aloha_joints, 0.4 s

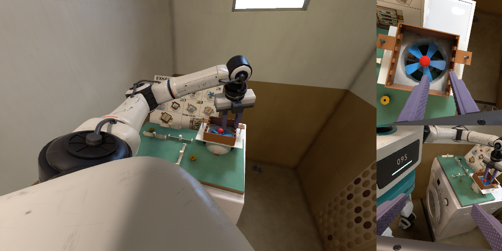R joints 94 54 -52 101 -35 92 -47, 335 -118 442, -26 77 -58, 92 38 8, 128. L joints 67 68 -52 102 -112 100 -89, 497 441 176, 24 18 -95, 89 -43 14, 39. Torso joints 401. Base. Head 63 36. Camera 110 78 536, 37 72 -58, 89 -46 0
[1.165, 1.179, -0.909, 1.774, -1.952, 1.748, -1.545, 0.31, 1.633, 0.947, -0.910, 1.755, -0.613, 1.603, -0.814, 1.00, 0.401, 0.000, 0.000, 0.000, 1.095, 0.624]

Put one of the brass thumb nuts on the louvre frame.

[1.021, 1.461, -0.816, 2.017, -1.806, 1.617, -0.842, 0.31, 1.633, 0.947, -0.910, 1.754, -0.614, 1.604, -0.814, 1.00, 0.401, 0.000, 0.000, 0.000, 1.094, 0.623]
